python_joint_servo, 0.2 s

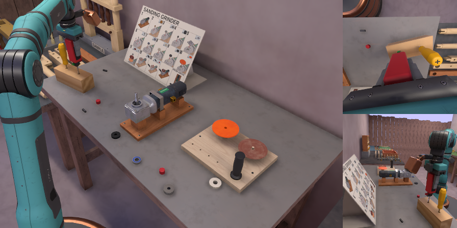R joints -82 14 81 -1 85 39, 166 731 183, 1 0 -100, -69 73 -1, 42. Base. Camera 341 -538 810, 16 76 -63, 98 -20 0
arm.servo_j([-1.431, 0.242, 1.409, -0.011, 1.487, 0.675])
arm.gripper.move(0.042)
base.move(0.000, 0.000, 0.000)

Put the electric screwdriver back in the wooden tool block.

arm.servo_j([-1.431, 0.242, 1.442, -0.012, 1.453, 0.676])
arm.gripper.move(0.031)
